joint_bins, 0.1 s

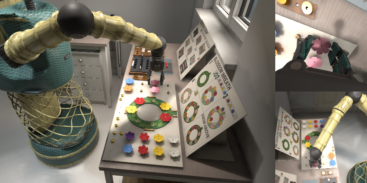R joints 120 18 50 97 -61 -61 -40, 753 1 45, 0 0 -100, 98 19 0, 61. Torso joints 445. Camera 856 -939 694, -17 77 -61, 98 22 0

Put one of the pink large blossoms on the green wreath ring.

128 128 128 128 128 128 128 122 128
